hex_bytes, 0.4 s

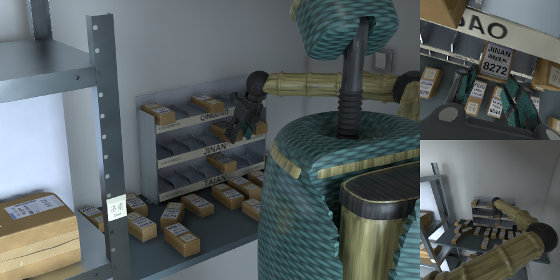R 93 700 1911, -27 89 37, 81 0 59, 57. Base. Camera 910, 0 35 94, 100 1 0

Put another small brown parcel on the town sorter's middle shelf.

9097FA8DC80080080092C800800800
